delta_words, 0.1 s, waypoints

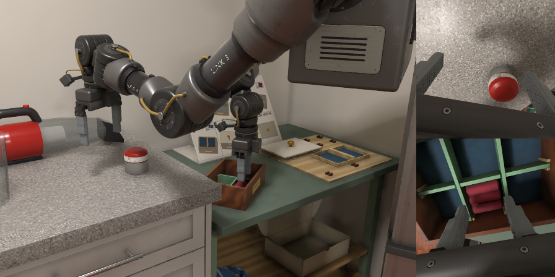R 112 490 1153, 0 100 0, 38 0 92, 50. L -267 320 1003, 0 100 0, 46 0 89, 110. Base. Camera 1339, 0 31 95, 100 -1 0

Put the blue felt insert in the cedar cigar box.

R right 10 up 30 away 10 tipaway 0 close 16 L right 0 B500500500
